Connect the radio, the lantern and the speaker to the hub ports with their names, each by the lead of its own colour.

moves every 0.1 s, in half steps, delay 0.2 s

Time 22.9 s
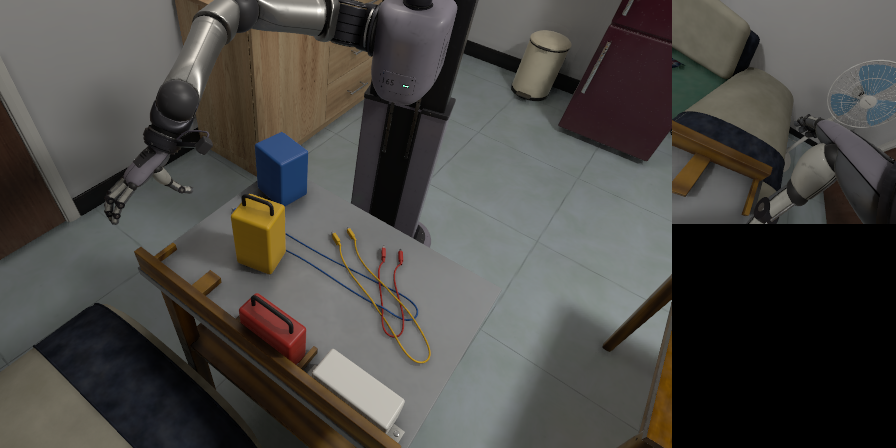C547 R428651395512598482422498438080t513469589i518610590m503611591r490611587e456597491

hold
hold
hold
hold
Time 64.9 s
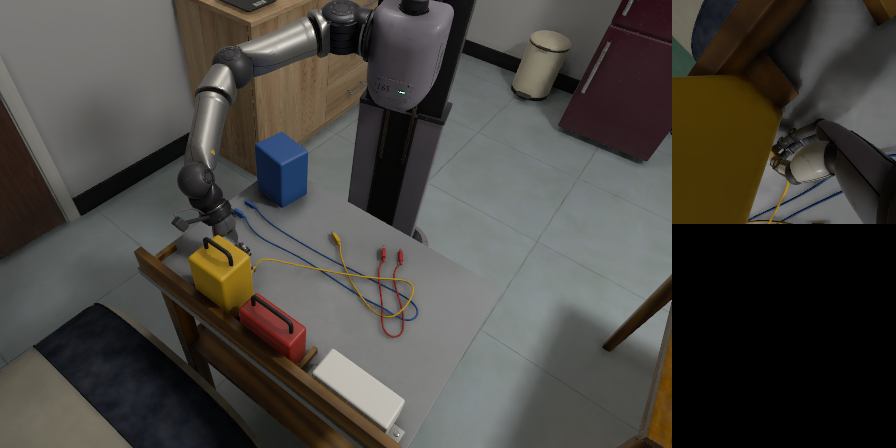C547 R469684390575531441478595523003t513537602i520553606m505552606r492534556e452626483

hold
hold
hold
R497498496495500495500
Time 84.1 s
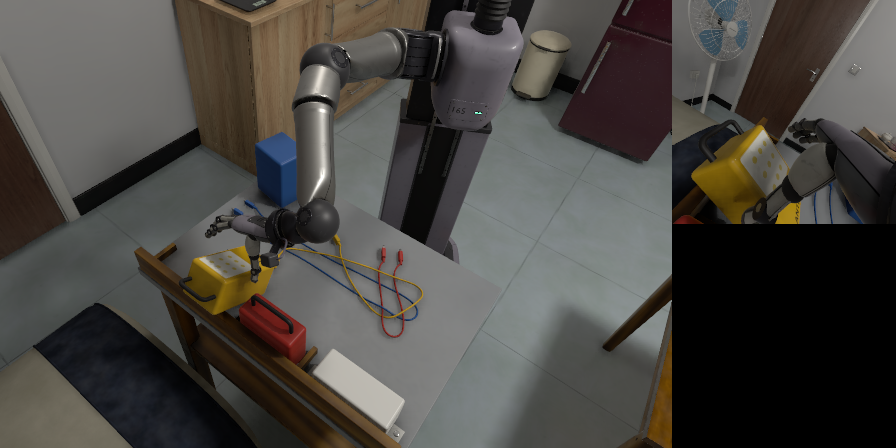C547 R464660377459590484427477564080t513480598i518598599m503599600r490600597e503599439

R483542493
R487534494
R489528496
R494516499
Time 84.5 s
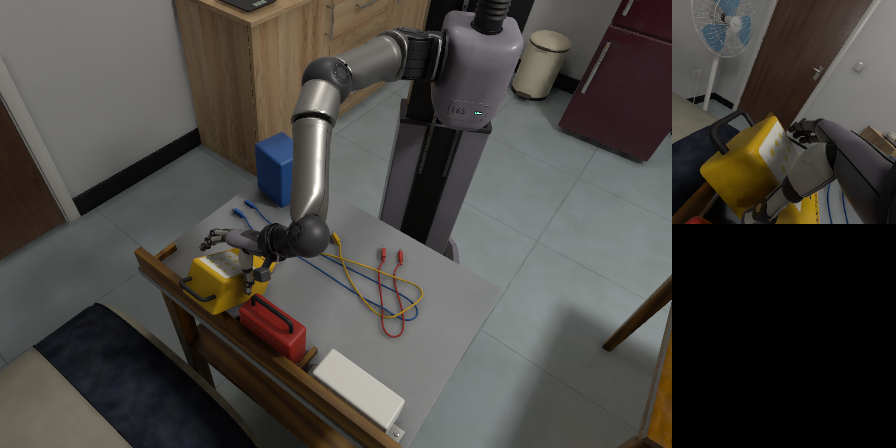C547 R461668375459590484426478564080t513480598i518598599m503599600r490600597e504605437

R498508500t499500500
hold
hold
hold
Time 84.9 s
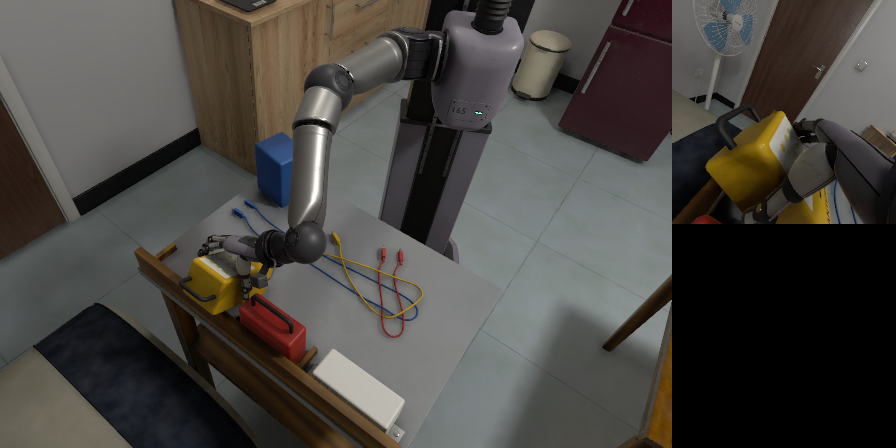C547 R460671375459590483426478563080t513480598i518598599m503599600r490600597e505608436

Rt500500499
Ri500496503m500495503r500494504
hold
Ri500500499m500495503r500493503
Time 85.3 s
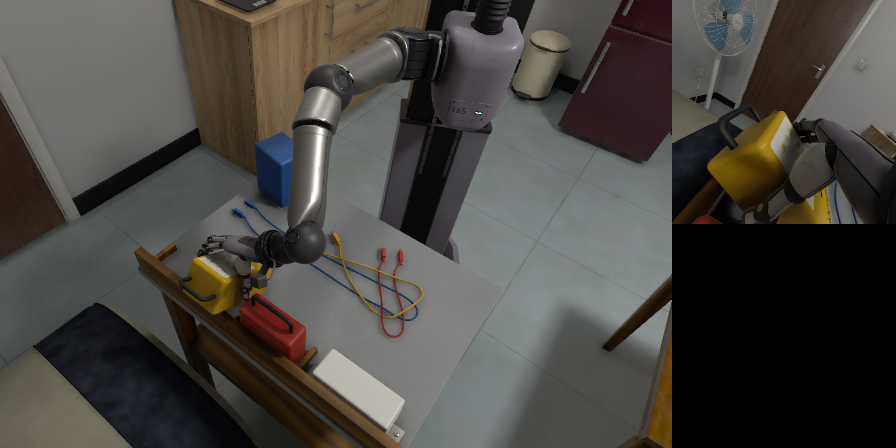C547 R460671375459590483426478564080t513480598i518598599m503599600r490600597e505608436

Rt500499500i500500499m500495503r500493502
Rm500495502r500494502
Ri500501499m500494501
Rm500495500r500502499
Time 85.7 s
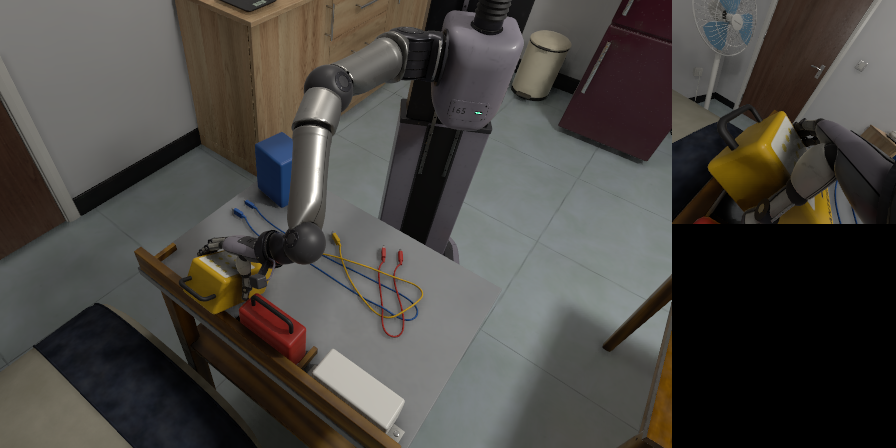C547 R460671375459590483426478564080t513479597i518598599m504592604r490591601e505608436

Ri500502499m500496500
Ri500502499m500494500
Rt500507503i500498501m500496501
Rt501521507i500490504m500492501r500499501
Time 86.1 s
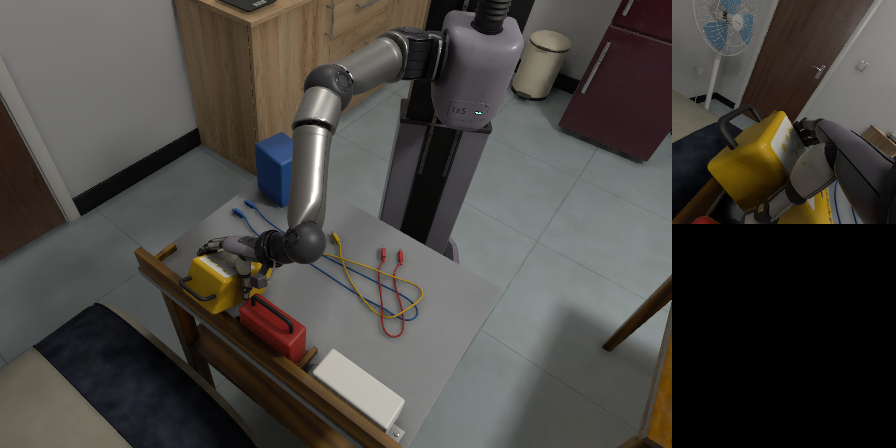C547 R460671375459590483426478563080t513479597i518600598m504587605r490592601e505608436

Rt502534507i499482506m500487501r500497501
Rt503533505i499482505m500484501r500496501
Rt503529503i500480505m500479499r500495501
Rt502530502m500479499r500491502
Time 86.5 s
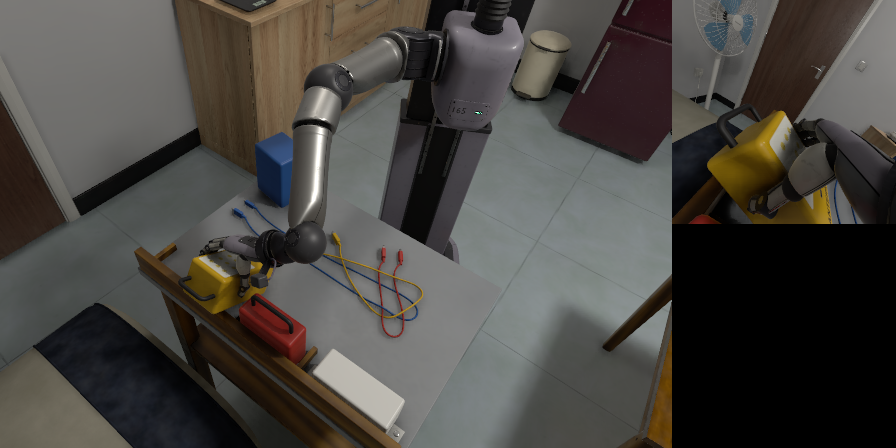C547 R460671375459590483426478563080t512492602i517593600m504586605r490590601e505608436

Ri500482505
Rt501531502
hold
hold
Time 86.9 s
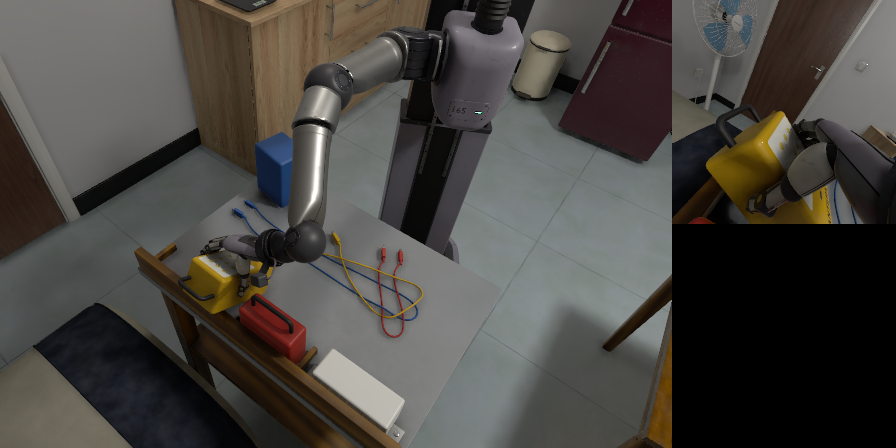C547 R460671375459589483426478563080t513491602i517591601m503584605r490586602e504608436

hold
hold
Rt500531501
R500498498
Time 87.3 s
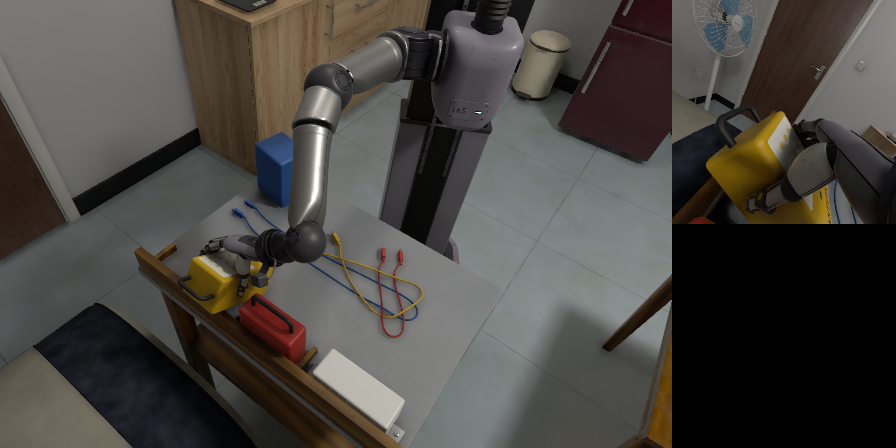C547 R460671375458589483426478563080t513491603i517592601m503584605r490586602e505608436

R500494500
R500486502t499529501i501482504
R503476504
R505466505
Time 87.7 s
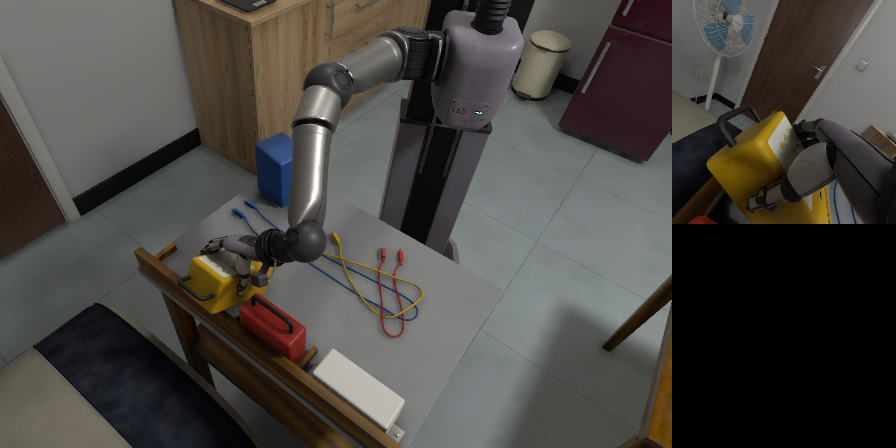C547 R460671375459590483426478563080t513491603i516592601m503585605r489587602e504607436

R510462508
R508466509t497528501m501479499
R505476507
hold
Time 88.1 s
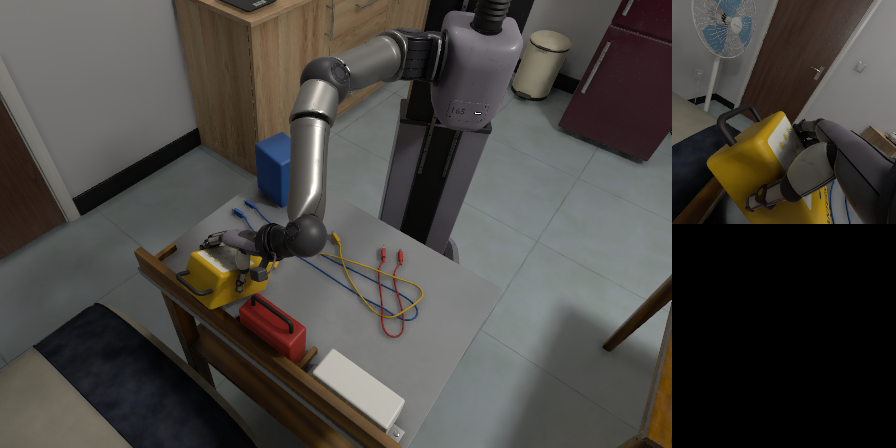C547 R460667376459590483426478563080t514492603i517592601m503585606r489587602e503605437

R504490501502500500500t496527501r501493501
hold
hold
R504488501493498505500t495526501m501478499
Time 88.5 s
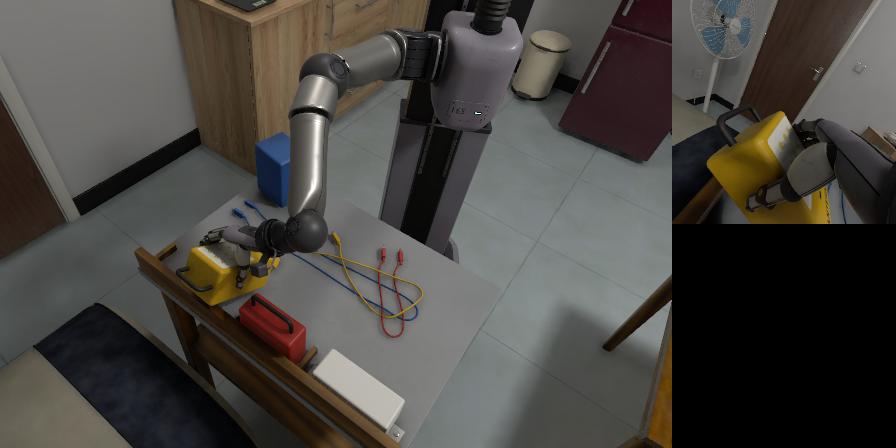C547 R460665376459590484426478563080t514492603i517592601m503585606r490587602e503603438

R504484499484496513500e484494515
R504478499475496521500e483488517
R504478499472496523500
R504478499468496524500
